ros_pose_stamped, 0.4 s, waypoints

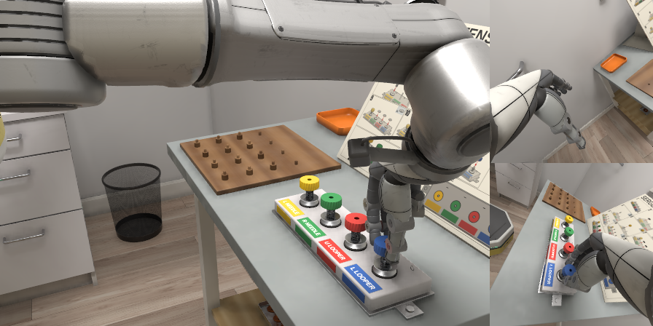R 652 -454 886, -2 -1 -100, 22 98 -1, 20, tips 15 32 134, 25 68 135, 7 68 135, -11 44 63. L 584 337 1087, 0 0 -100, -100 0 0, 104, tips 9 10 133, 25 -112 135, 6 -113 135, -11 -113 131. Base. Camera 381 -900 1222, 20 89 -41, 97 -24 -4
right_pose: {position: {x: 0.6515, y: -0.4544, z: 0.8864}, orientation: {x: -0.111, y: -0.994, z: 0.007, w: 0.008}}
right_gripper: {position: 0.0202}
right_thumb: {thumb_x: 0.0154, thumb_y: 0.0318, thumb_z: 0.1344}
right_index: {index_x: 0.0255, index_y: 0.0683, index_z: 0.1354}
right_middle: {middle_x: 0.0069, middle_y: 0.0680, middle_z: 0.1352}
right_ring: {ring_x: -0.0106, ring_y: 0.0443, ring_z: 0.0630}
left_pose: {position: {x: 0.5838, y: 0.3375, z: 1.0872}, orientation: {x: 0.707, y: -0.707, z: 0.000, w: 0.002}}
left_gripper: {position: 0.1037}
left_thumb: {thumb_x: 0.0088, thumb_y: 0.0100, thumb_z: 0.1331}
left_index: {index_x: 0.0249, index_y: -0.1124, index_z: 0.1349}
left_middle: {middle_x: 0.0065, middle_y: -0.1126, middle_z: 0.1353}
left_ring: {ring_x: -0.0113, ring_y: -0.1133, ring_z: 0.1313}
base: {forward: 0.0000, left: 0.0000, turn_left: 0.000}

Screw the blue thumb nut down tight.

right_pose: {position: {x: 0.6500, y: -0.4547, z: 0.8862}, orientation: {x: -0.478, y: -0.878, z: 0.001, w: 0.004}}
right_gripper: {position: 0.0054}
right_thumb: {thumb_x: 0.0174, thumb_y: 0.0505, thumb_z: 0.1285}
right_index: {index_x: 0.0240, index_y: 0.0592, index_z: 0.1323}
right_middle: {middle_x: 0.0061, middle_y: 0.0587, middle_z: 0.1320}
right_ring: {ring_x: -0.0106, ring_y: 0.0468, ring_z: 0.0604}
left_pose: {position: {x: 0.5838, y: 0.3380, z: 1.0869}, orientation: {x: 0.707, y: -0.707, z: 0.000, w: 0.001}}
base: {forward: 0.0000, left: -0.0001, turn_left: 0.000}
